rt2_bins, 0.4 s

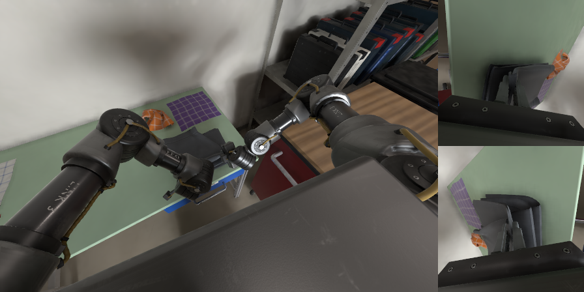R 481 -198 860, 65 9 -76, -75 -10 -65, 8. L 451 20 859, 65 9 -76, 75 10 66, 11. Base. Head -22 56. Camera 117 -27 1517, 52 -21 -83, -37 -93 0

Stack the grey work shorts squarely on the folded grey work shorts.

0 126 127 125 128 128 128 242 127 128 125 128 128 128 240 128 128 128 128 128
